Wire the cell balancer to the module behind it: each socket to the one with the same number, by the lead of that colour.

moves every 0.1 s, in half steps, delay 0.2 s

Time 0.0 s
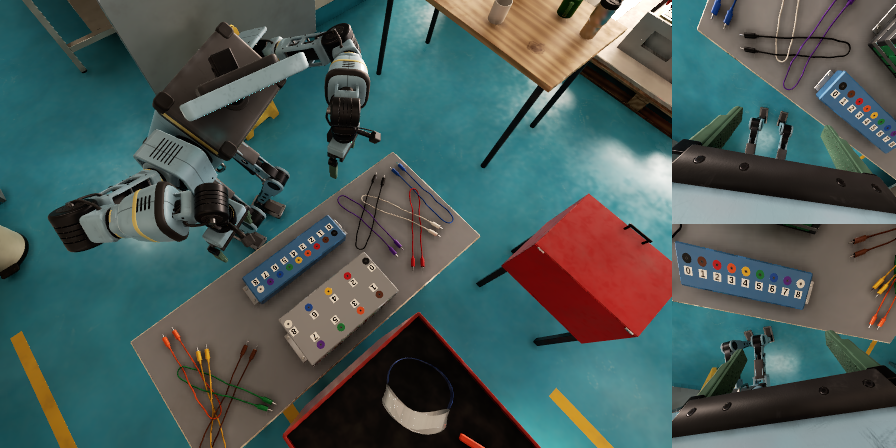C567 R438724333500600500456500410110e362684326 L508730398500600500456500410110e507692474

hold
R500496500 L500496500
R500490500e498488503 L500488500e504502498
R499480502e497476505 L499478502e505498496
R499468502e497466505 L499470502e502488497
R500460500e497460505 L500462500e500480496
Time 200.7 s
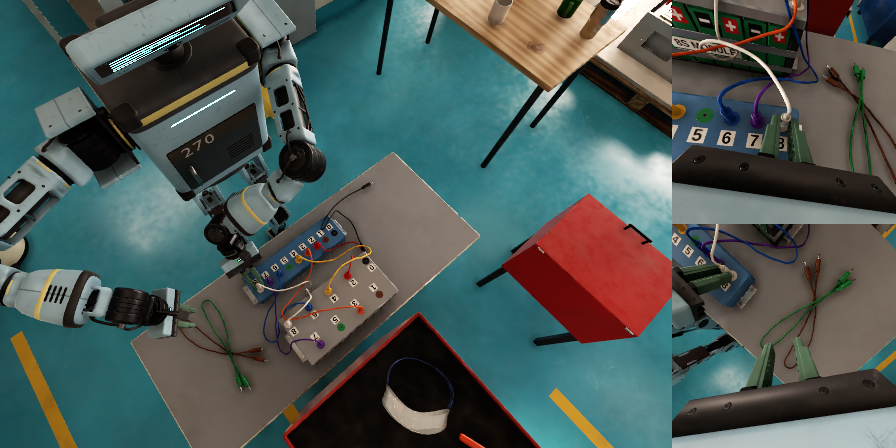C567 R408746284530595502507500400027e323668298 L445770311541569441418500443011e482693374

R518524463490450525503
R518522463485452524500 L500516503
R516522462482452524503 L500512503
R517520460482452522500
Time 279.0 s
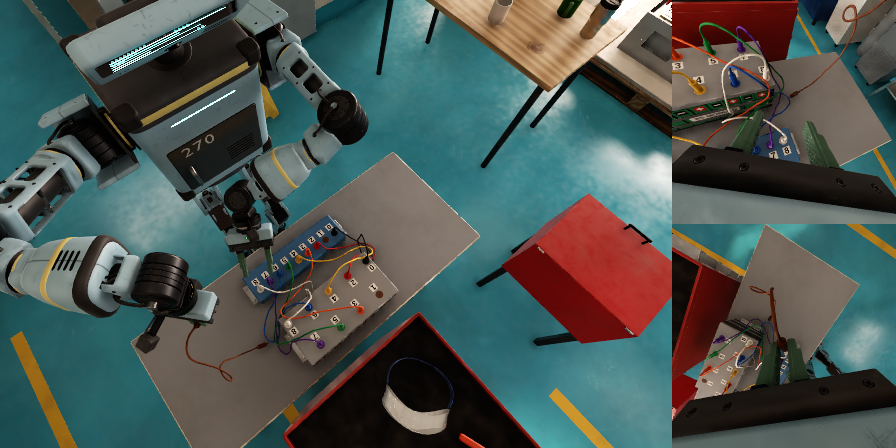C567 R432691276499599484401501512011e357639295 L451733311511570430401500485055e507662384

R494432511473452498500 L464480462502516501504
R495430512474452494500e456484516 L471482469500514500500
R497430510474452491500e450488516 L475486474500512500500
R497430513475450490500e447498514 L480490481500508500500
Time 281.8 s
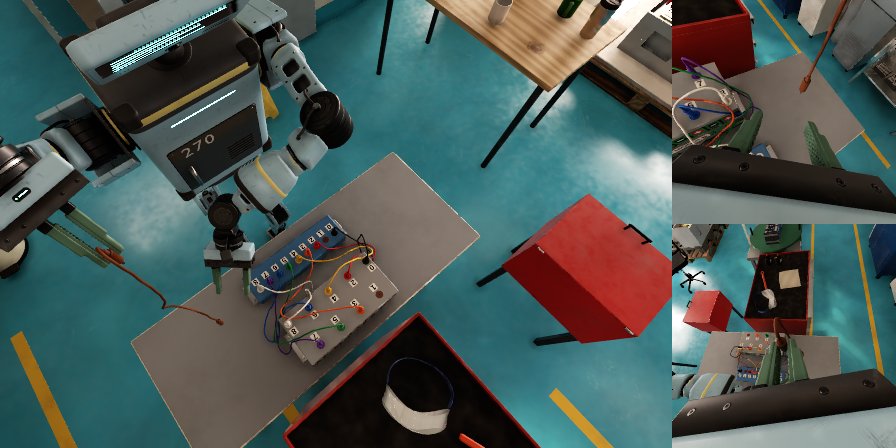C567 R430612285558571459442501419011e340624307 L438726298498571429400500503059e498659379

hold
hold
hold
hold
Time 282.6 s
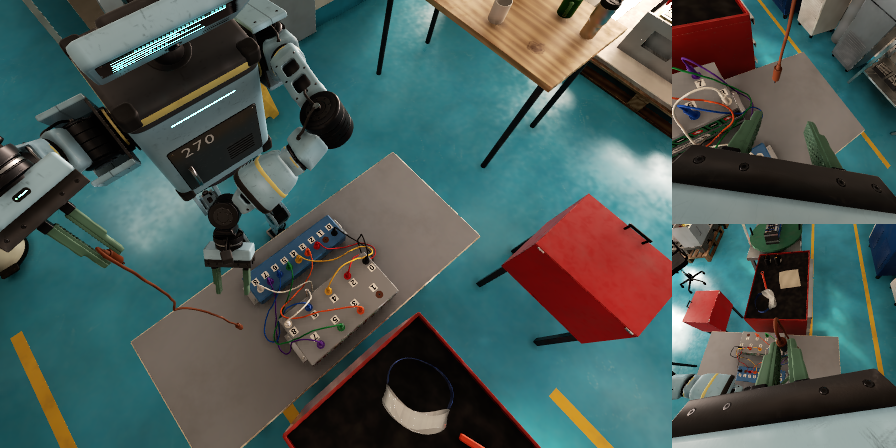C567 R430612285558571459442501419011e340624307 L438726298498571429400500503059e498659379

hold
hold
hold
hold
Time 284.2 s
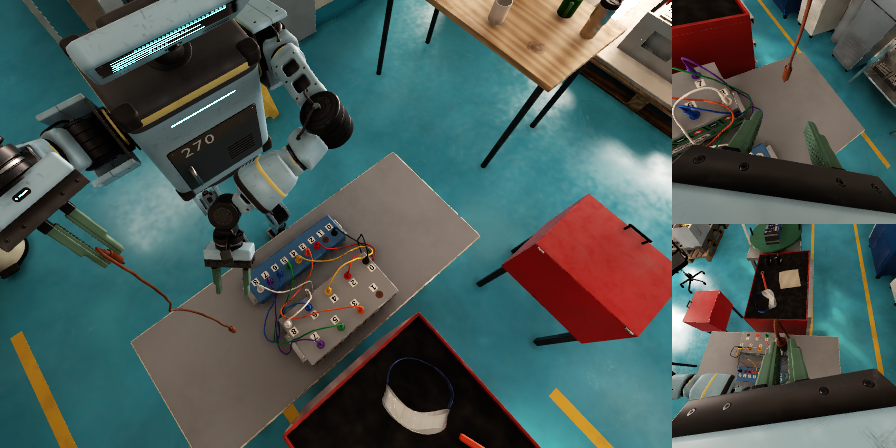C567 R430612285558571459442501419011e340624307 L438726298498571429400500503059e498659379

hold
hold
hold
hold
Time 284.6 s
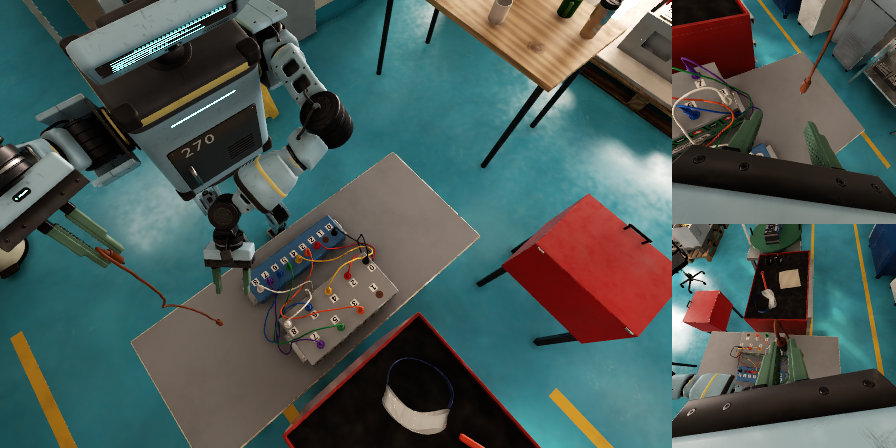C567 R430612285558571459442501419011e340624307 L438726298498571429400500503059e498659379

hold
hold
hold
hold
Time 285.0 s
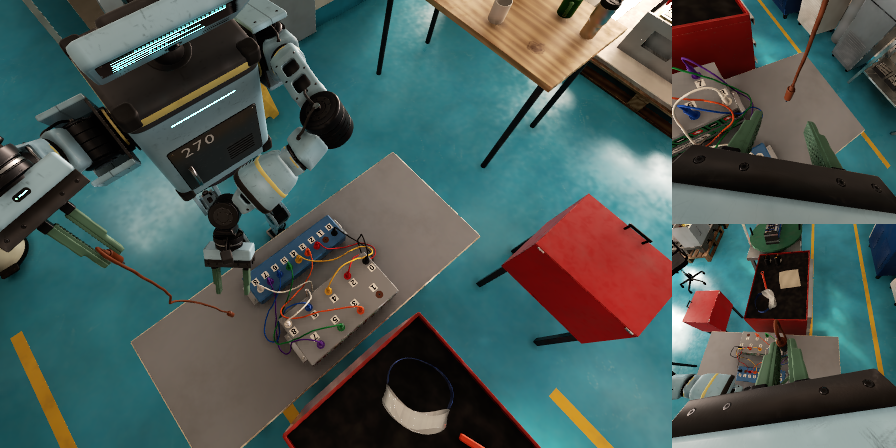C567 R430612285558571459442501419011e340624307 L438726298498571429400500503059e498659379

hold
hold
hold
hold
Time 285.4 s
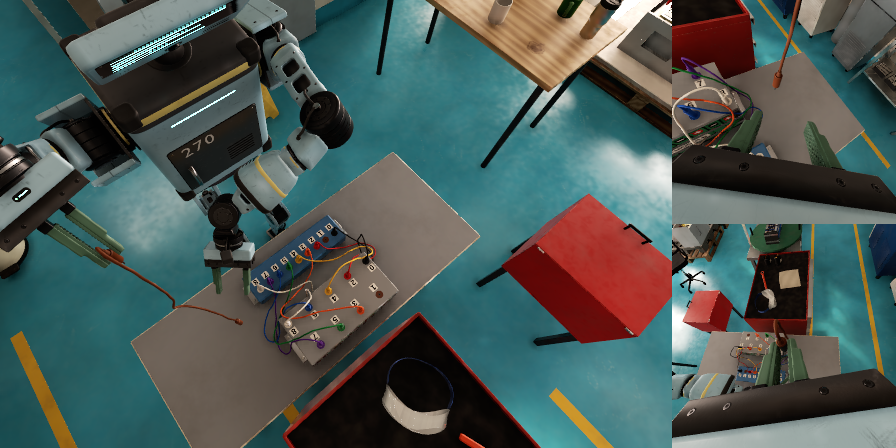C567 R430612285558571459442501419011e340624307 L438726298498571429400500503059e498659379

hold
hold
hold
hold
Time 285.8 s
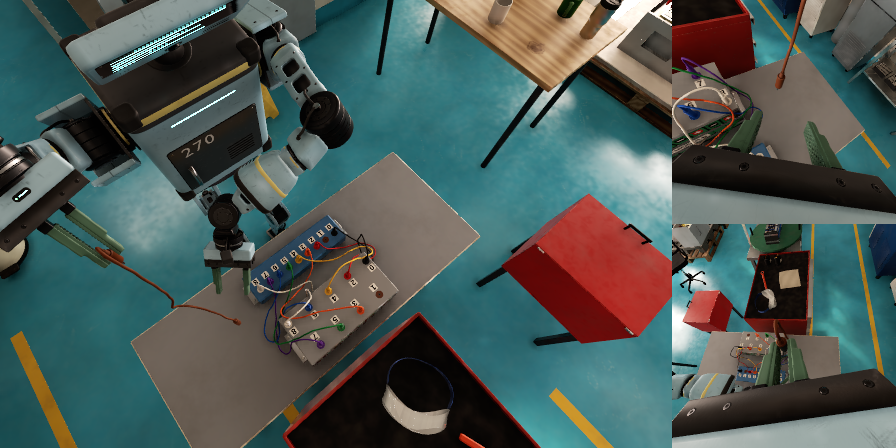C567 R430612285558571459442501419011e340624307 L438726298498571429400500503059e498659379

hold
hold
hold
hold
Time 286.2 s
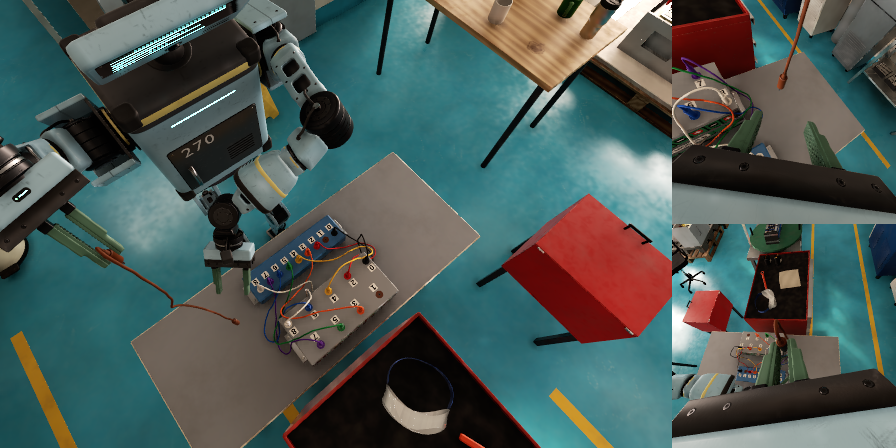C567 R430612285558571459442501419011e340624307 L438726298498571429400500503059e498659379

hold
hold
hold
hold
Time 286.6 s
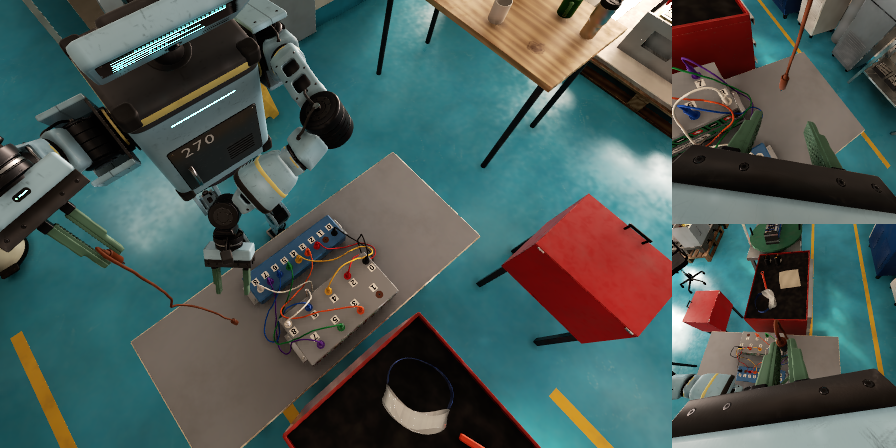C567 R430612285558571459442501419011e340624307 L438726298498571429400500503059e498659379

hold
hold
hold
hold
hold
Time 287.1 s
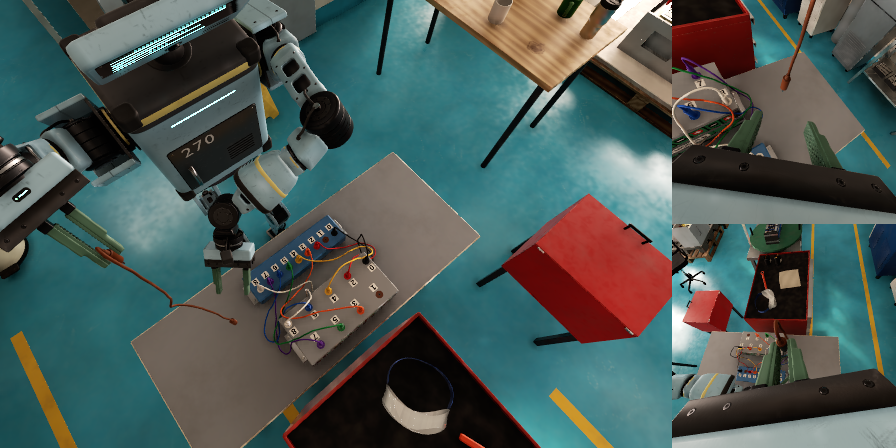C567 R430612285558571459442501419011e340624307 L438726298498571429400500503059e498659379

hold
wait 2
R500498500497500500500 L503504484500502500496
L504508467500502500488
L504512451499502502500
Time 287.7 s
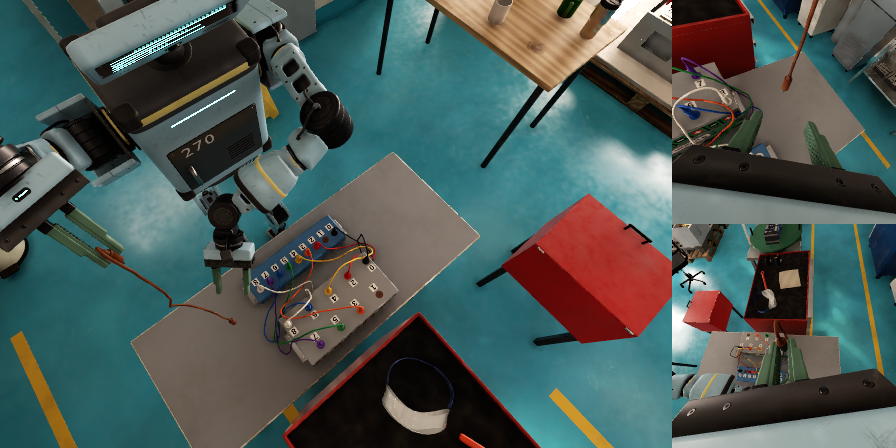C567 R430612285558571459442500419011e340624307 L438726297497571429400500504059e498659379

L505514444
L505510447
R500500500 L501504454
L499500463
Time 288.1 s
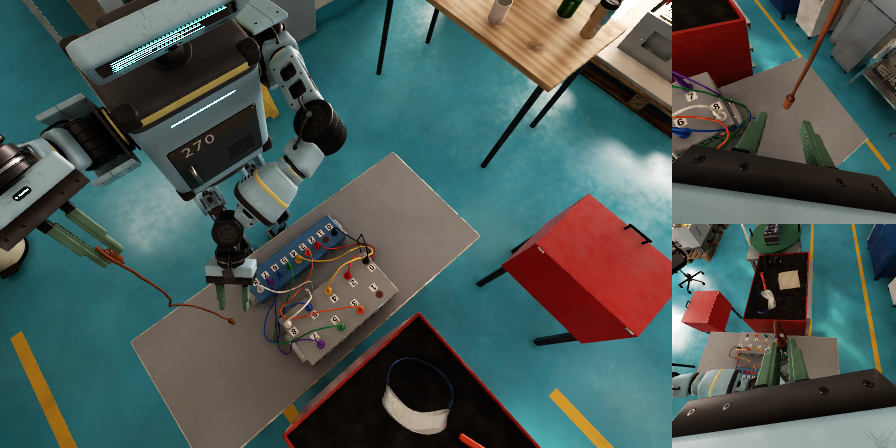C567 R430612285558570459442499419011e340623307 L439729287496570429400499505047e494662376

L500500472
L500500484498500499500
hold
L500500500
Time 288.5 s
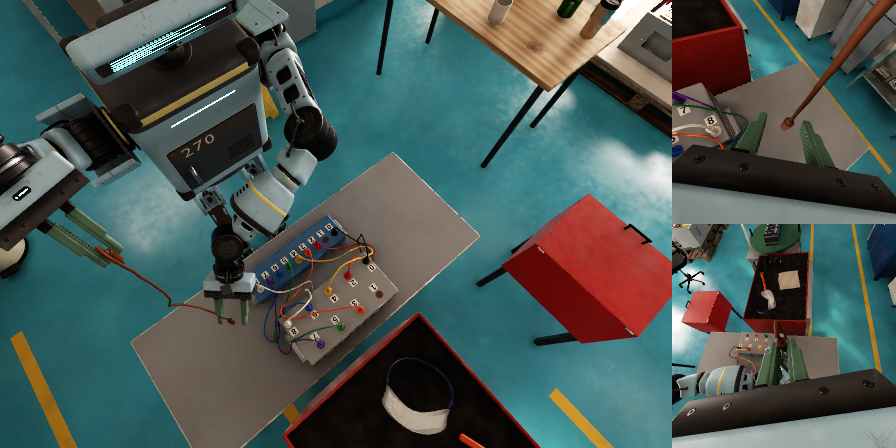C567 R430612285558570458442499419011e340623307 L439729280496570429400499505047e489665374

R500500500 L500500500500500500460
L500500500500500500460
L500500500500500500460
L500500500500500500471
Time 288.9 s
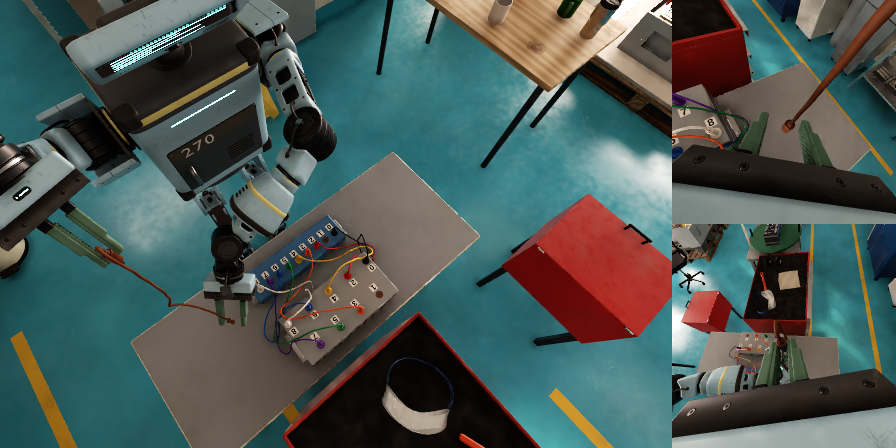C567 R430612285558570459442499419011e340623307 L439729279497570429400500505036e489665374

hold
hold
R502502501500498500500 L503500500
R508514499502498501500 L520500504500496500500
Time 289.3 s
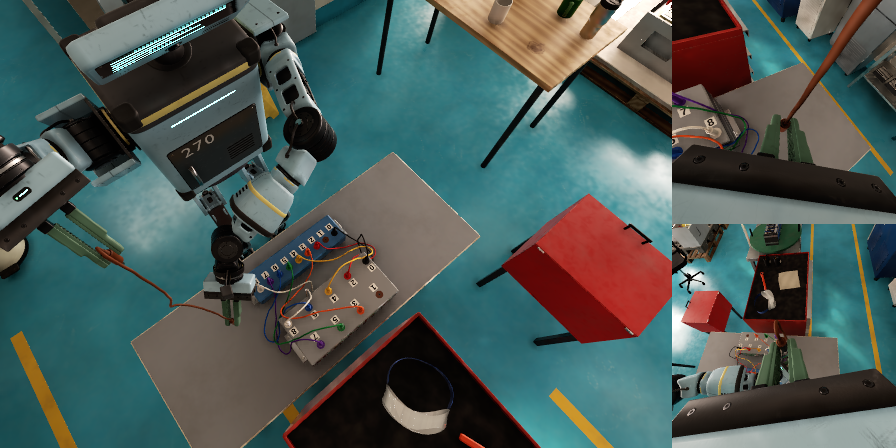C567 R430612285558570459442500419011e340624307 L439729279497570429400500505011e489665374

R517528498503496505500 L544500510500492500500
R528542497505496507500 L570500516500488500500
R534552497506494508500 L587500520500486500500
R537560496507494511500 L594498521502484501500
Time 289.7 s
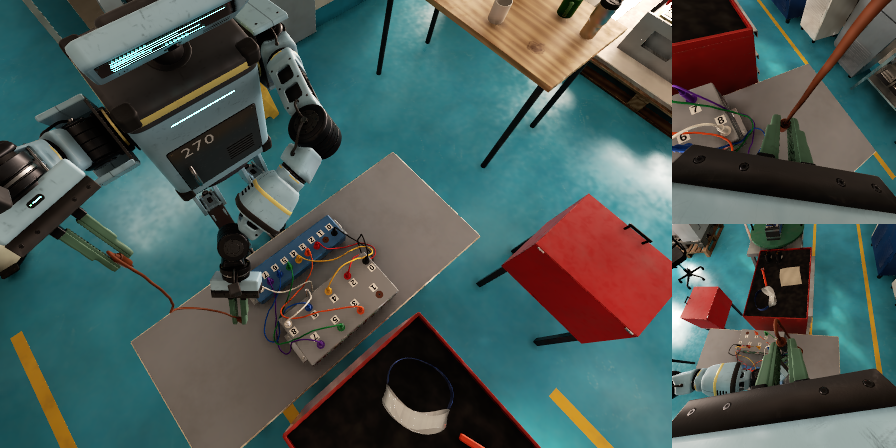C567 R431615284557572460443500418011e341624306 L443729280499570429400500502011e491664375

R538564498507494511500e521508487 L596498522502484501500
R541568497507492511500e525508489 L597500523500484500500
R541568497507492511500e529510487 L597500523500484500500
R542570496507492511500 L599500522501484498500
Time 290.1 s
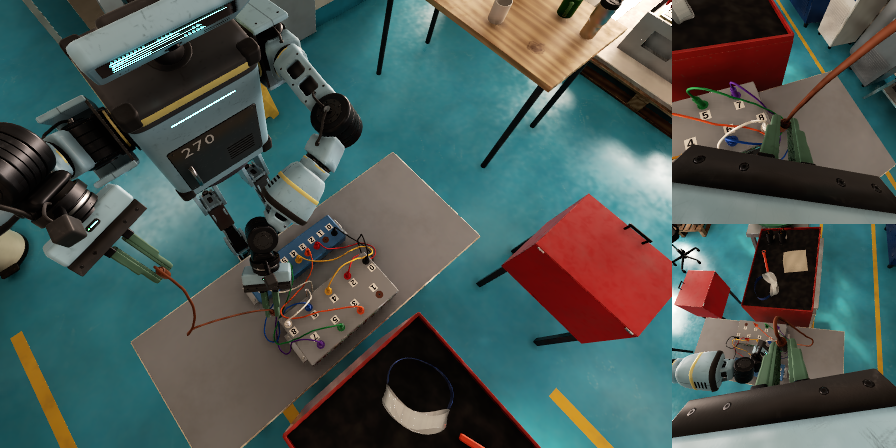C567 R440629284553578467448500415011e346627303 L466729285507570429401499489011e503662381

R541570495507492511500 L596500522501484498500
R541568495505492512500 L596496522500484500500
R542568496505494512500 L597500523500484500500e536490535
R544570497505492512500 L597502523500484500500
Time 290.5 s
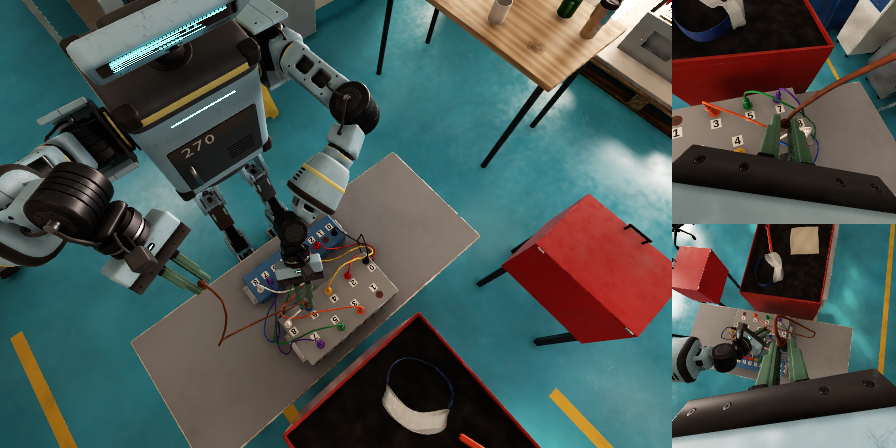C567 R449644283548584474453500412011e353630300 L487728290516570431403500477011e514661389

R541568497507492511500e540514492 L596500522500482500500
R539566496507494511500e544512494 L596498522500482500500
R539568496505494512500e549516494 L595498524500484500500
R541572495505492512500e553522492 L596502525502484501500
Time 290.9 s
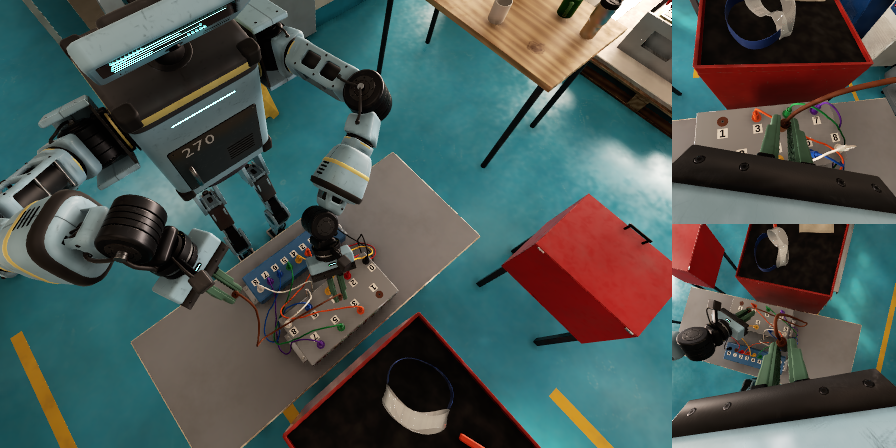C567 R459659282541589481458500409011e362634298 L509728295525570433406500465011e521660397

R541566495504492511500e551522495 L596502522501484498500
R539564496504492511500e554522498 L580518519501486498500
R537564496504494511500e554522500 L558540514500490500500
R535560495504494511500 L532554508
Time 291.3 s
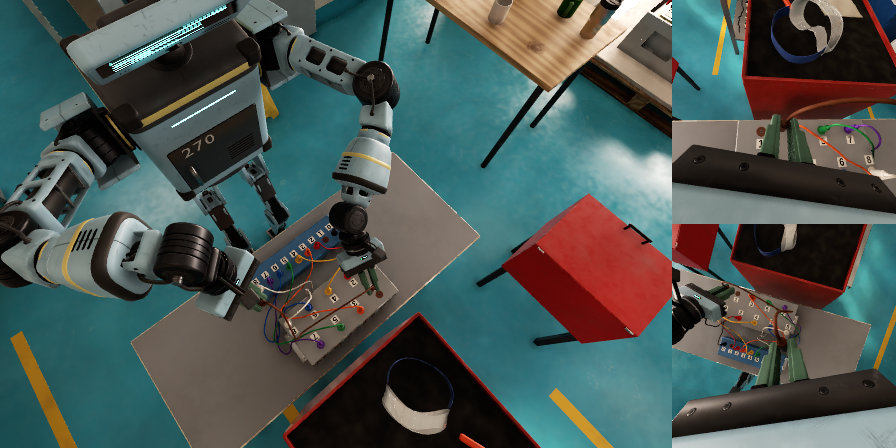C567 R467673281534593486463500407011e373638296 L527728299532571437411500455011e526660404

R529548496502494510500 L512556502500498500500
R523540498502496507500 L502556501
R517528498502496504500 L497544500
R508514499500498503500 L497524500
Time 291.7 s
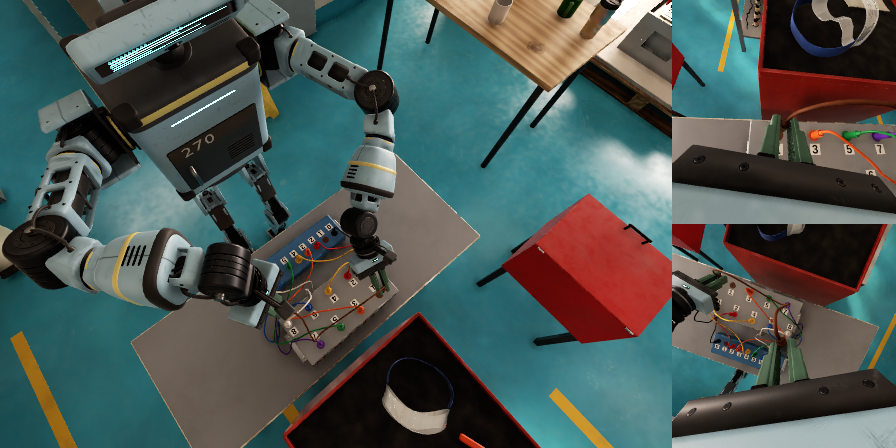C567 R475687280526596491468500405011e384643297 L535740301534571439413500451011e527667404

R504506501 L497510500
hold
hold
L500502500
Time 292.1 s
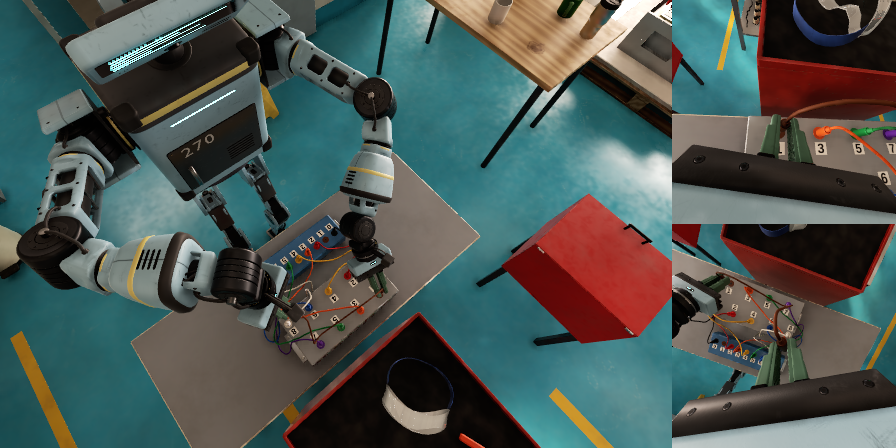C567 R477690280525597491469499405011e388645297 L535745301535571439413500451011e527671403

hold
hold
hold
R500492513498504496500 L500508503502500501500
R501482527498508490500 L500518503
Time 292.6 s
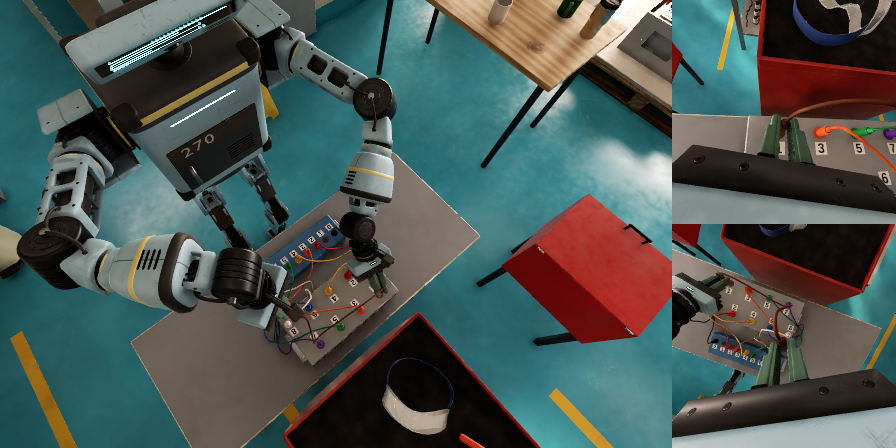C567 R477690280525597491469499405011e388645297 L535745301535571439413500451011e527671403

R501472543494512485500 L500520503503500500500
R504464555492516481500 L499518502
R503456565491520477500e471458510 L500520500
R503454572489522475500 L500524500
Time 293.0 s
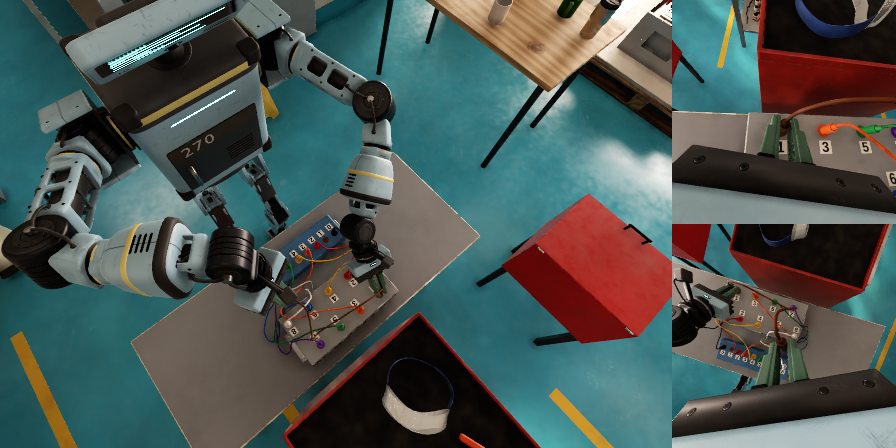C567 R477686286530595487463499407011e384642297 L535748302534572440413500451011e527673403

R501452574486524476500 L500526500
R504450571486524476500 L500530500
R505450569485522477500 L500526500
R504452568487522479500
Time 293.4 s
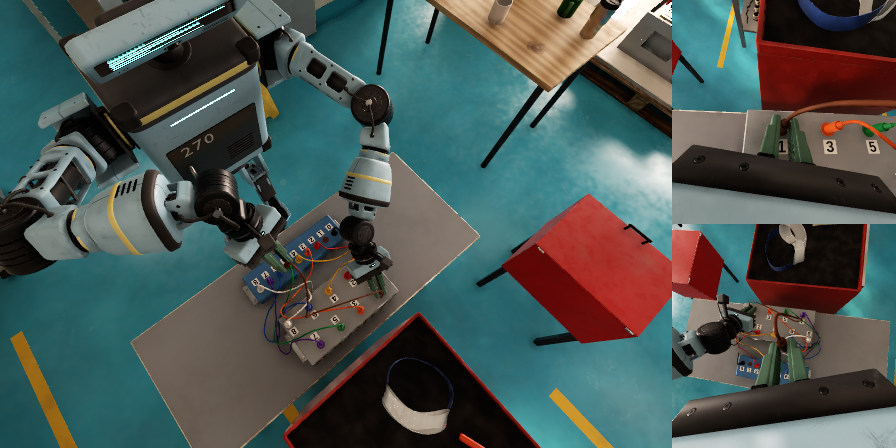C567 R477675303544585471446499416011e379633300 L535752301535571439413500451011e526675402

R503456559487520481500 L499516502
R502460554486518483500e517452542 L499512502
R503468541487514487500 L500510500
R501476530492510491500
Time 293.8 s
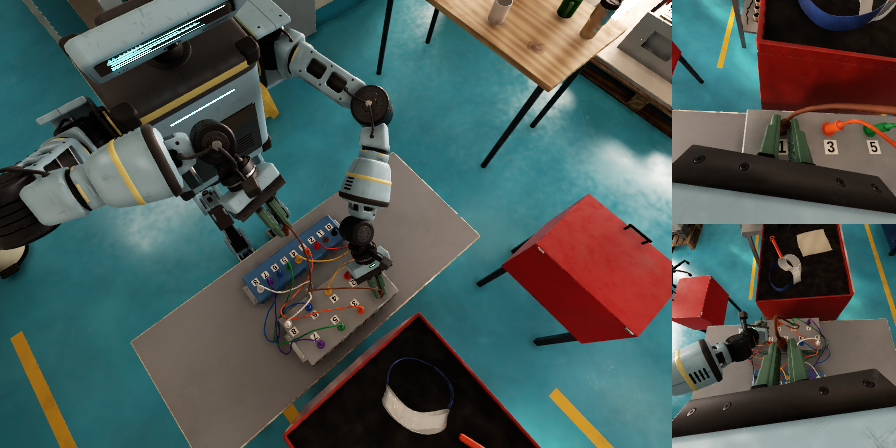C567 R478665317551574455434500425011e381623307 L535752301535571439413500451011e526676402

R500486513
R500496503498502499500
hold
R501500498
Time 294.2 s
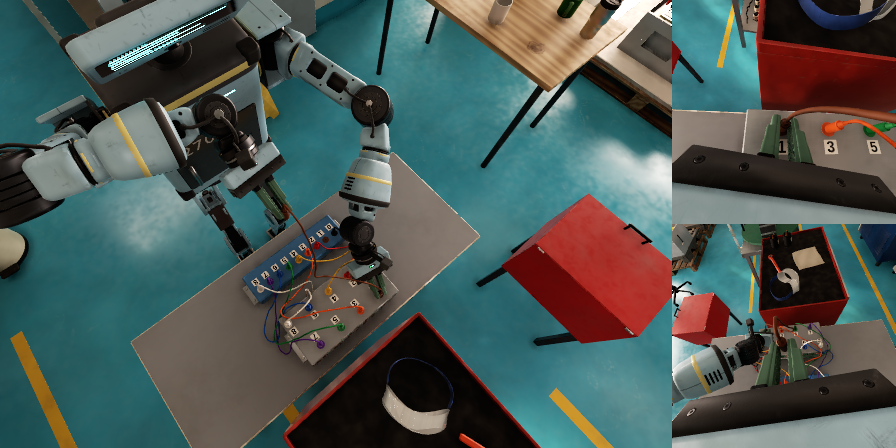C567 R478661323552568448429500429011e383617313 L535752301535571439413500451011e526676402

hold
hold
R503500497
hold
hold
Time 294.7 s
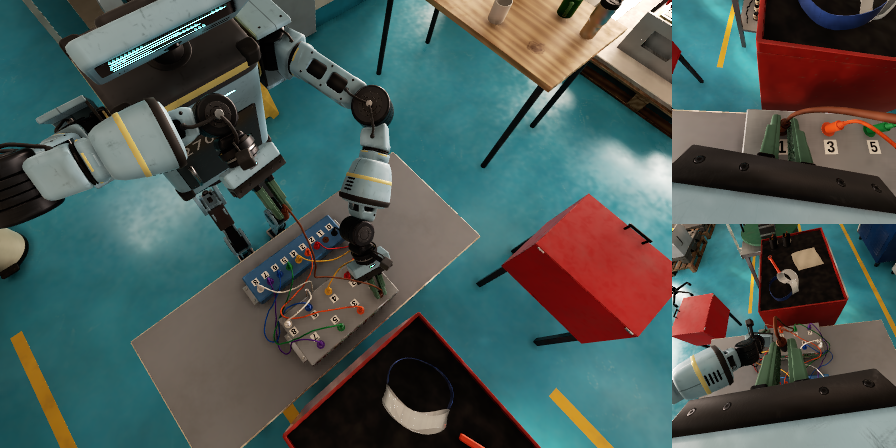C567 R478661323552568448429500429011e383617313 L535752301535572439413500451011e526676402

hold
L499504502
L499498502502500501510
R501500498 L499498502502500501508
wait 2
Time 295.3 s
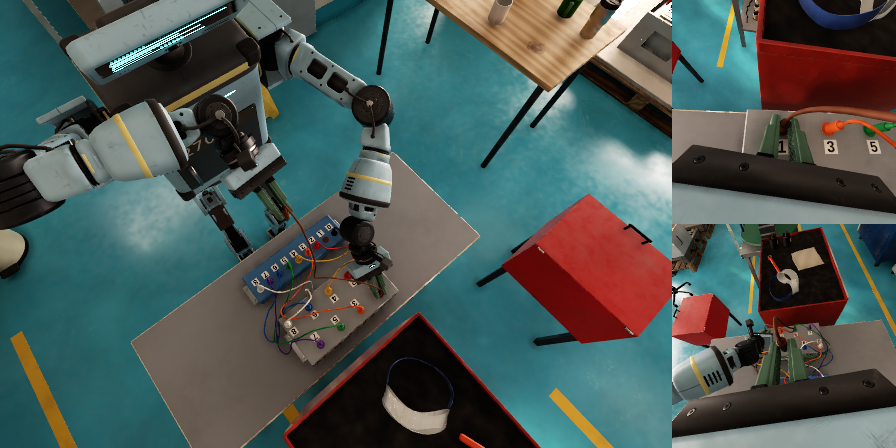C567 R478661323551568448429500429011e384617313 L535752301534572440413500451019e526676402

R502502501 L499498502
R510508513 L495484509
R518512525 L492464519
R523514535 L488446534
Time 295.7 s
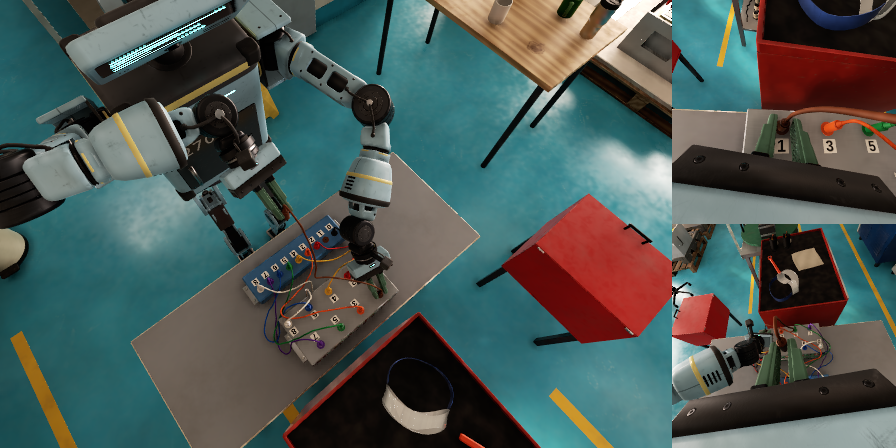C567 R478661323552568448429500429011e384617313 L535752302534572440413500451019e526675402

R524514538 L483440548502504501500
R524516538e534492525 L485448568505510504500
R525516536 L488460586509514505500e533448576
R528520539 L491476599512516505500e528454585
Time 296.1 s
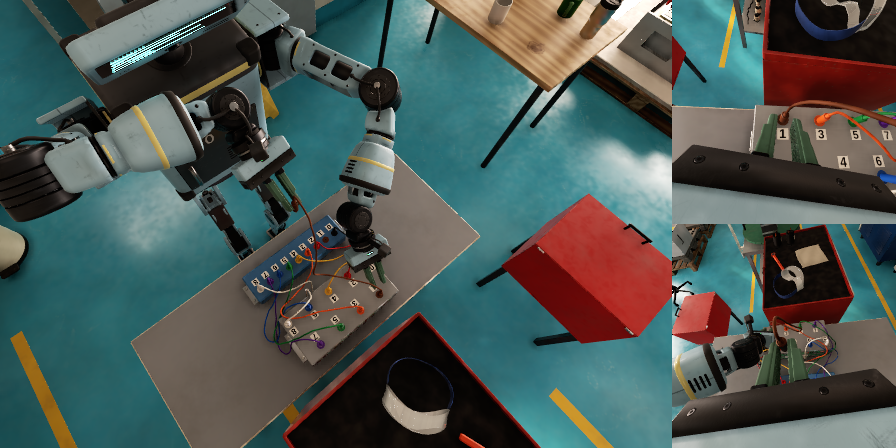C567 R482663329551568448429500430011e390617316 L532741309534572440412500452019e531667409

R530524543 L493476600509518505500
R531548544 L490498606511518506500e528496601
R530564543 L492502605512518505500e524506603
R526586534 L492502605510516503500e517510605
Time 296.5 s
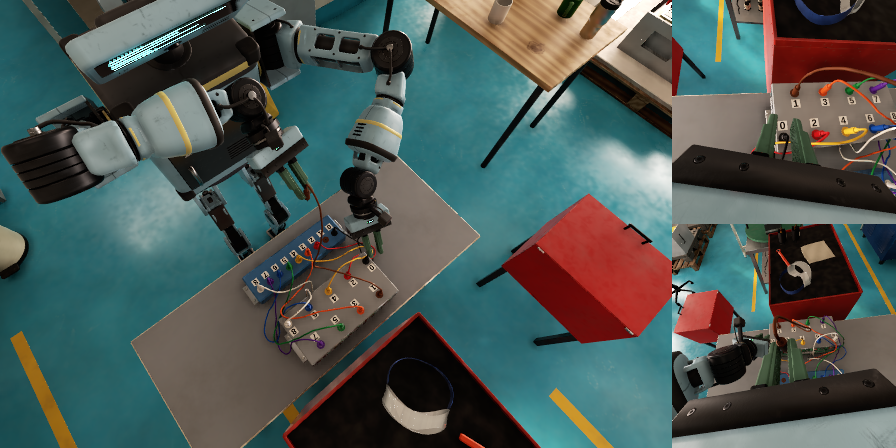C567 R488667338551568448429500430011e399616323 L530734329524577441407500462019e538657428

R521608525 L492502605510516503500e510514607
R514624517 L490508606510518503500e503526609
R513626513 L493508603512518502500e496528611
R511628512 L493516603512516502500e489524605
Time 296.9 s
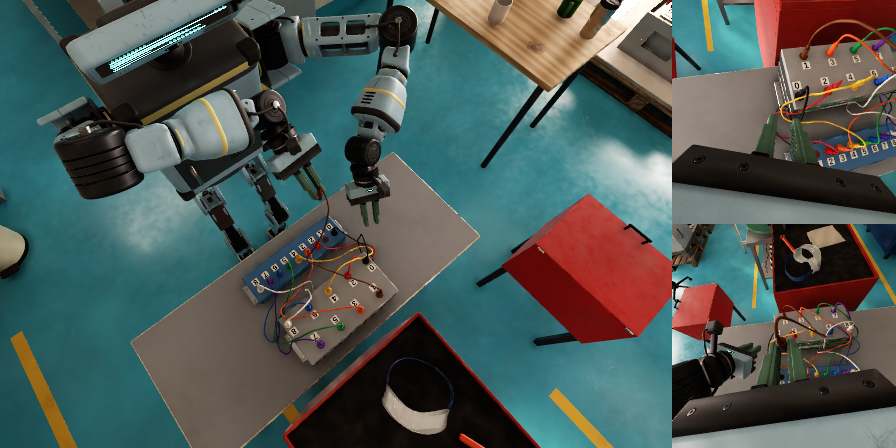C567 R494686346551568448429500430011e412622327 L528734352515582444403500474019e542660451

R511628512 L491524602512516502500e481530601
R507624511 L492528595510516503500e476534592
R504616511498498499500e539602491 L495528581509514502500e475530578
R497618510e528634469 L497526560507510501500
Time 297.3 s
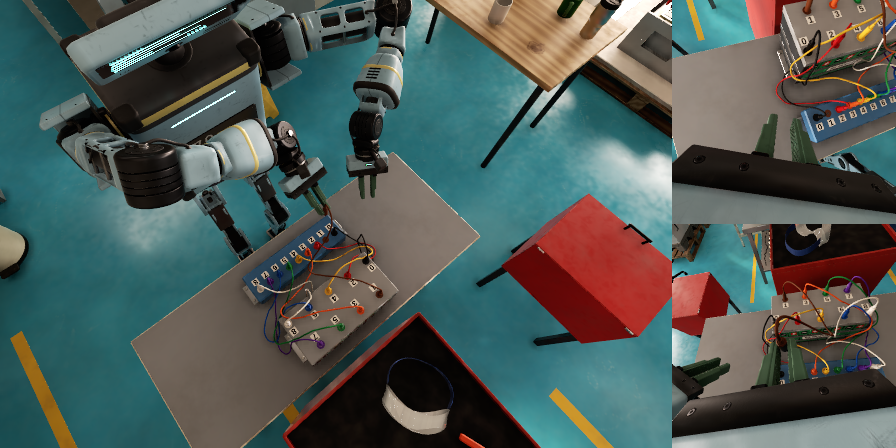C567 R496711348551568448429500430011e424636329 L527736372508585449401500485019e539666474

R494612511e514640470 L498516537506506499500
R494604508e505630478 L498510519
R495594506e497616487 L500504510502502501500
R496582505e492594494
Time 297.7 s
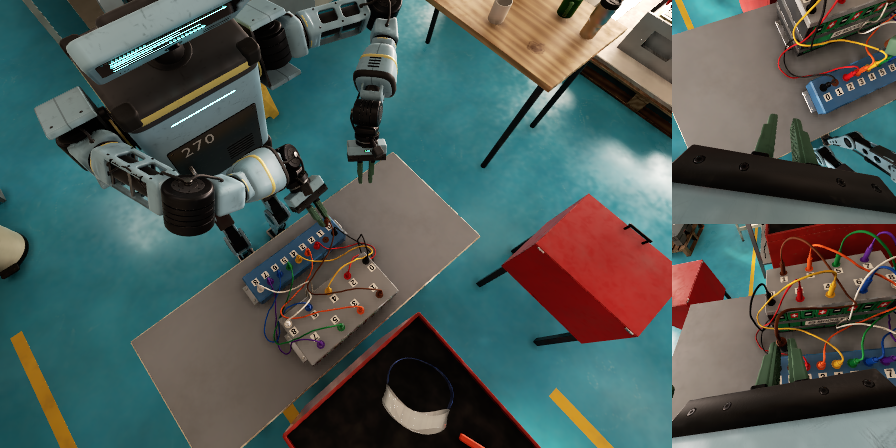C567 R497740351551568448429499430011e431662326 L526742388503588453400500495019e535671487

R499570502501500498500e488578498
R500560500e488568498
R500546500e492548501
R500528500
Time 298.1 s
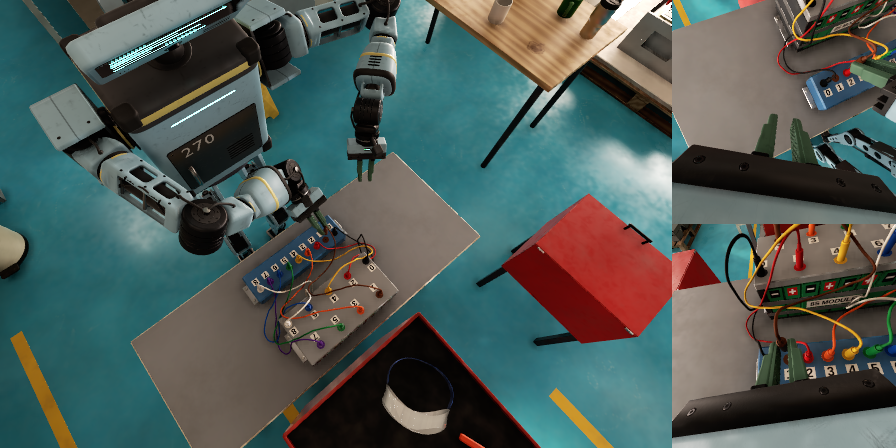C567 R496758352551568448429500430011e430684324 L526742389502589454400500496019e534671488

hold
hold
hold
hold
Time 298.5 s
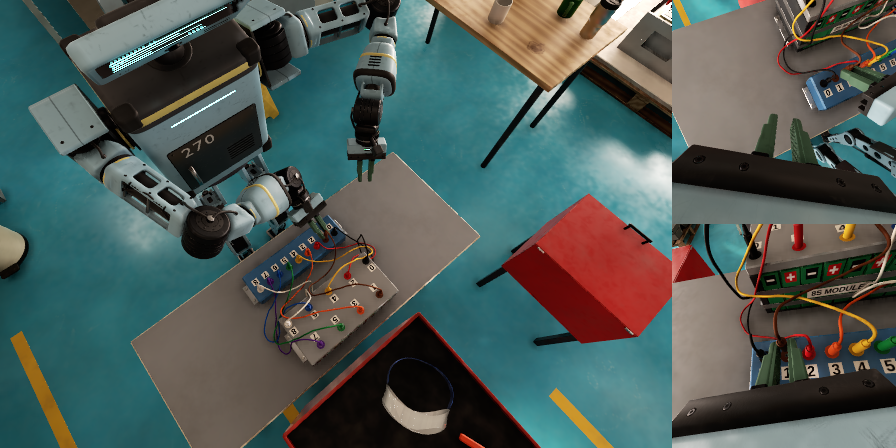C567 R496765351551568448429500430011e429691325 L526742389502589454400500496019e534672488

hold
hold
R499502502
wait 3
R501510506503498503500
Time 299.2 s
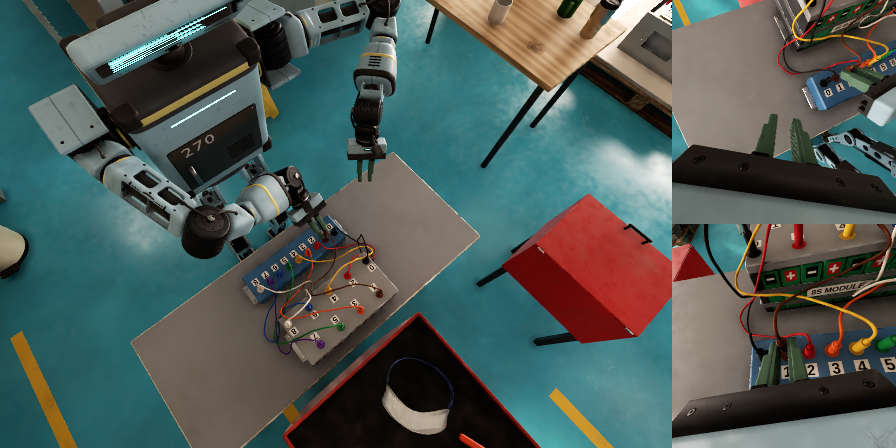C567 R496765352551568448429500430011e429691325 L526742389502589454400500496019e534672488

R499522507506498505500
R501524506
R500520503e495522503
R499520502e490530502
R498526499e490532502
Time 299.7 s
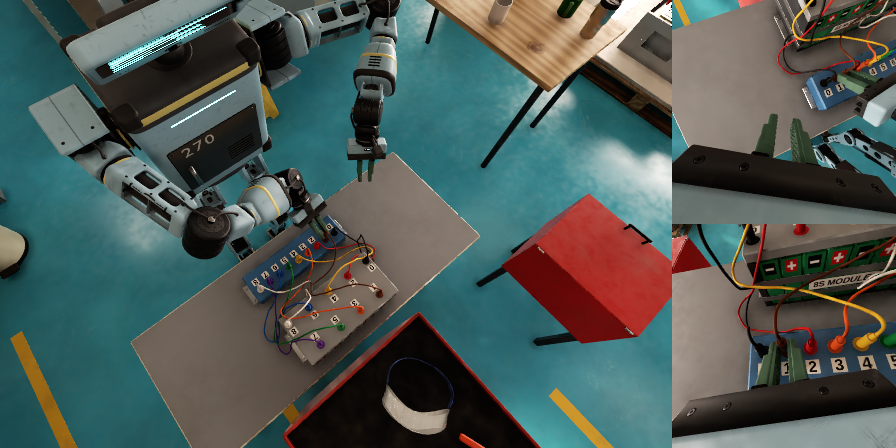C567 R496769353550571450429500429011e428693325 L526742389502589454400500496019e534672488

R498538499
R498546499
R500542500505500507500
hold
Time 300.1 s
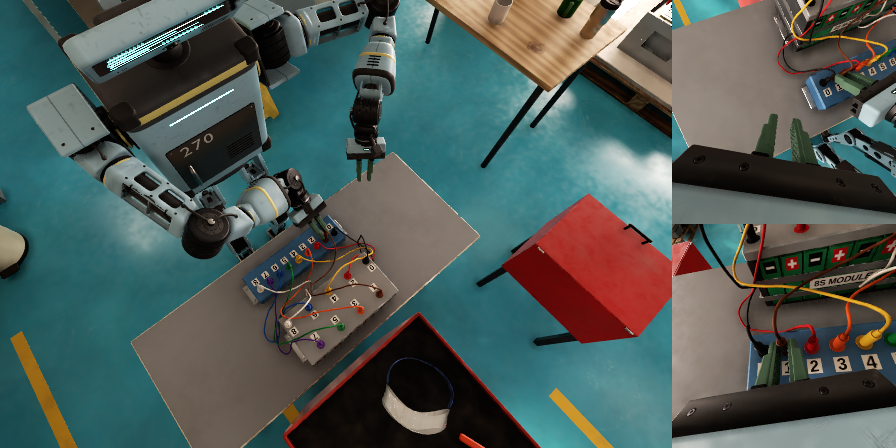C567 R496770353552568448429500429012e427698326 L525742389502589454400500496019e534671488

R503510500
R503506500
R503504500
L501498498
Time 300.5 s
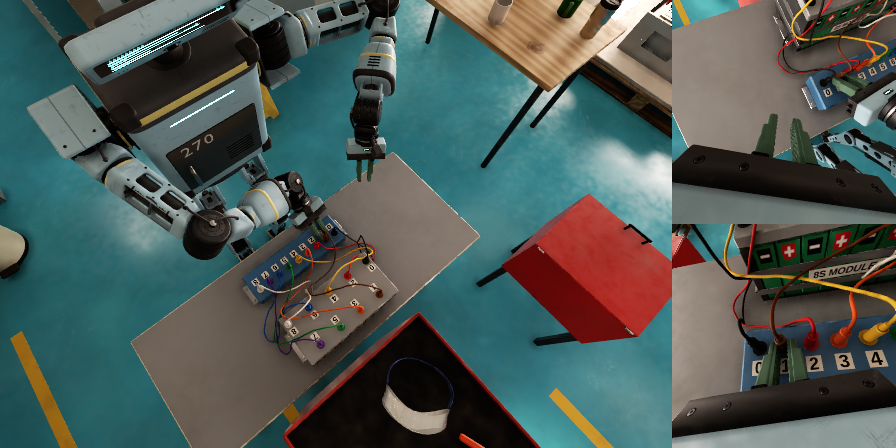C567 R495774353550570449429500430012e427700326 L525742389502589454400500496019e534671488

hold
hold
R502502501
R500500500500498500510
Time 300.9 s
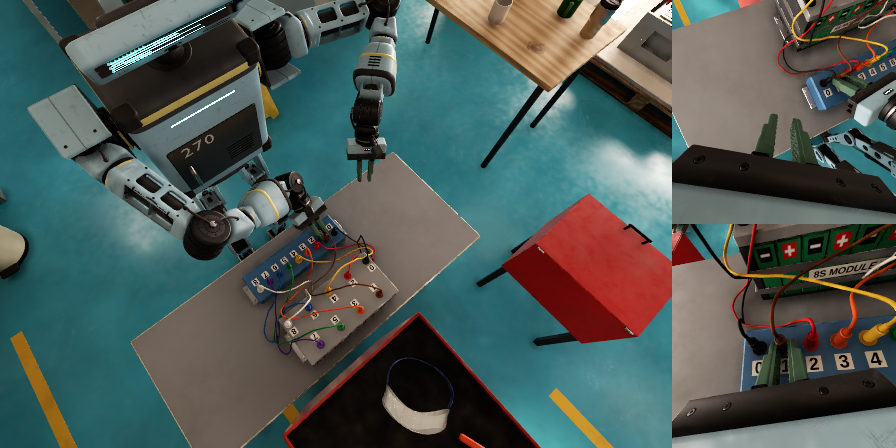C567 R495773353550571449429500430011e427699326 L526742389502589454400500495019e534672488

R500500500500498500507
hold
hold
R500498500
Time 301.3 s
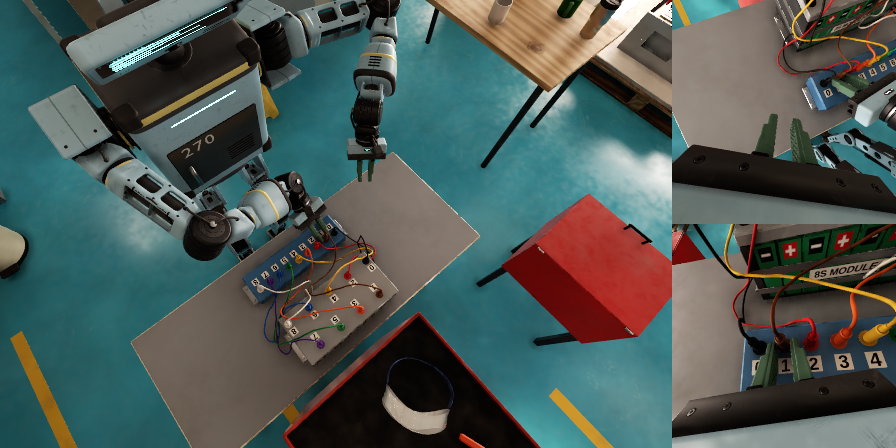C567 R495773353550571450429500429018e427699326 L526742389502589454400500496019e534671488

R503492497
R505488497
R507486495
R504488495
R503492497
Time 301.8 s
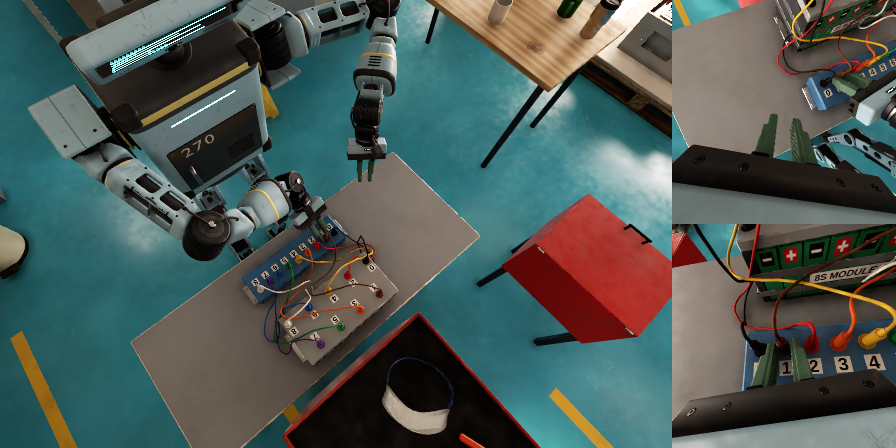C567 R496772352550570450429500429018e427698325 L526742389502589454400500496019e534671488

R501496498
hold
hold
R500500500500500500481
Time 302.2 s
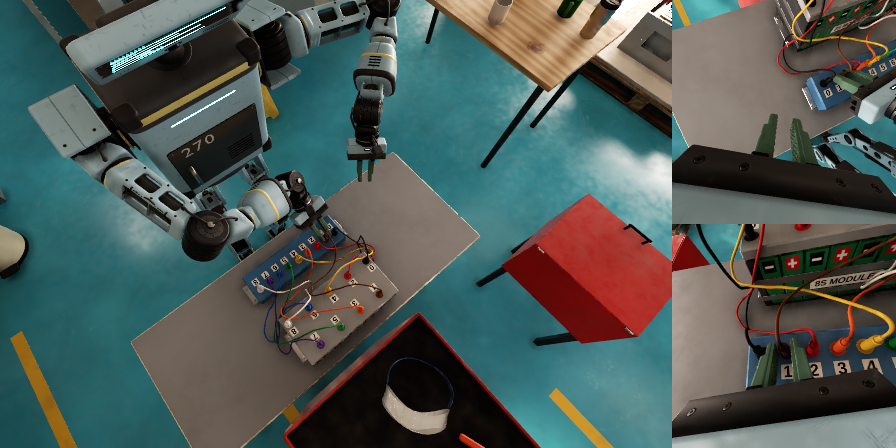C567 R497770352550571450430500429018e427697325 L526742389502589454400500496019e534671488

hold
hold
hold
hold
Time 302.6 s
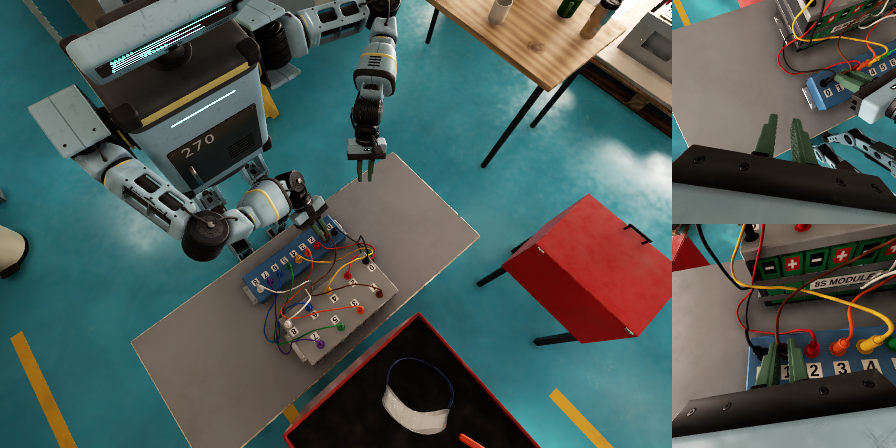C567 R497770352550571450430500429012e427697325 L526742389502589454400500496019e534671488

hold
R500512500
R500522500
R500532500e501514508
R500538500503500503500e501516508
R500534500e501514506
R499530502
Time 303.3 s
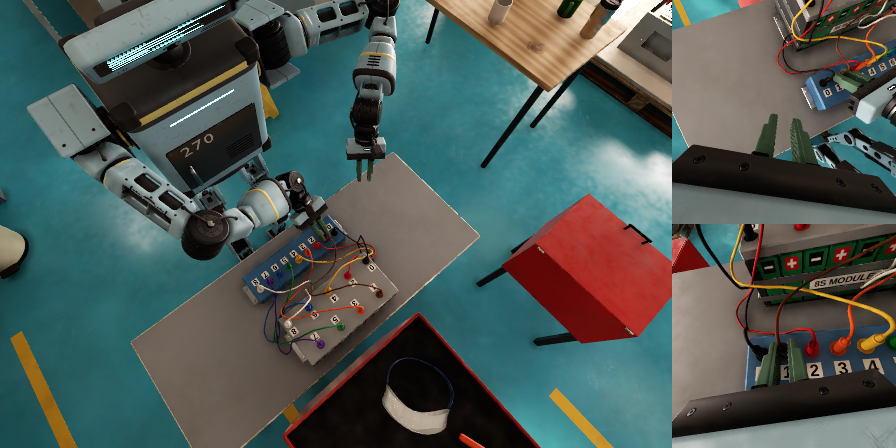C567 R497771351551569449429500429012e427698326 L525742389502589454400500496019e534671488

R499520502
R499512502
R500510503
hold
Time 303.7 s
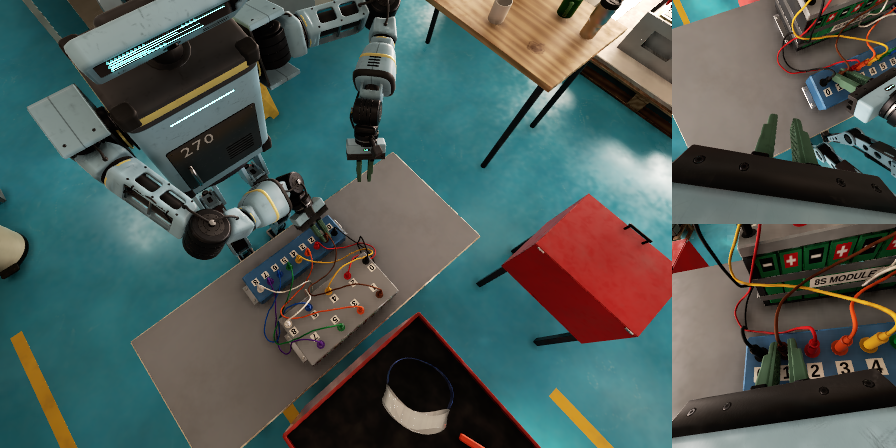C567 R497772351551569448429500430012e427698326 L525742389502589454400500496019e534671488

hold
hold
R499504504
R499500504503500503510
